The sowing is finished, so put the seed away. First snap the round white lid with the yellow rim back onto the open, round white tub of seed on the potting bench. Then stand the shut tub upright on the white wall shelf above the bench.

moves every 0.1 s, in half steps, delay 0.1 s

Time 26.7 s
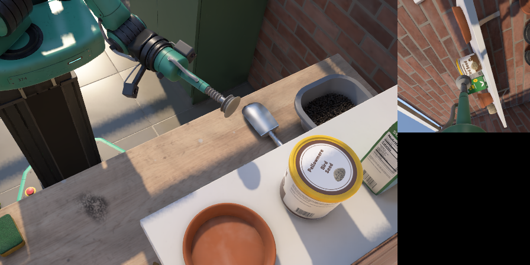C558 R527643353574494433527594522040e425589418

hold
hold
hold
hold
hold
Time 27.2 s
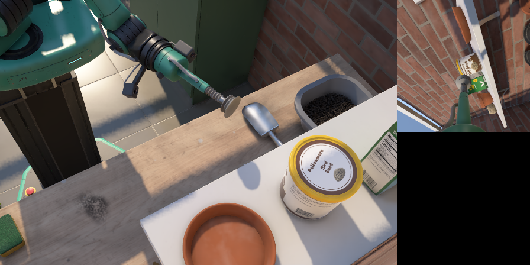C558 R527643353574494433527594522040e425589418

hold
hold
hold
hold
hold
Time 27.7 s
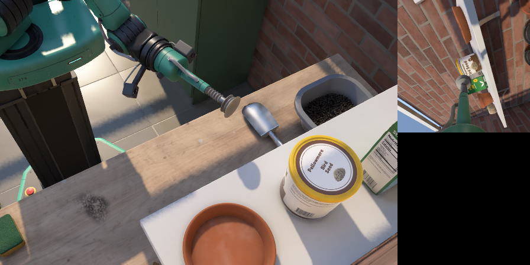C558 R527643353574494433527594522040e425589418

done
